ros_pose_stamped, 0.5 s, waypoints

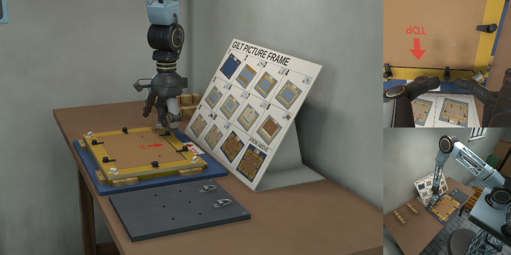R 622 53 49, 0 0 -100, 8 100 0, 29, tips 0 -27 157, 30 126 156, 0 25 160, -30 121 160. Base. Camera 26 -1308 538, 42 85 -31, 90 -45 0
pose: {position: {x: 0.6217, y: 0.0532, z: 0.0494}, orientation: {x: 0.042, y: 0.999, z: 0.001, w: 0.002}}
gripper: {position: 0.0287}
thumb: {thumb_x: 0.0000, thumb_y: -0.0267, thumb_z: 0.1570}
index: {index_x: 0.0303, index_y: 0.1255, index_z: 0.1562}
middle: {middle_x: 0.0000, middle_y: 0.0253, middle_z: 0.1599}
ring: {ring_x: -0.0303, ring_y: 0.1212, ring_z: 0.1601}
base: {forward: 0.0000, left: 0.0000, turn_left: 0.000}

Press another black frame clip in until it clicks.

pose: {position: {x: 0.6216, y: 0.0530, z: 0.0643}, orientation: {x: 0.042, y: 0.999, z: 0.001, w: 0.001}}
gripper: {position: 0.0283}
thumb: {thumb_x: 0.0000, thumb_y: -0.0266, thumb_z: 0.1581}
index: {index_x: 0.0303, index_y: 0.1248, index_z: 0.1569}
middle: {middle_x: 0.0000, middle_y: 0.0249, middle_z: 0.1603}
ring: {ring_x: -0.0303, ring_y: 0.1262, ring_z: 0.1562}
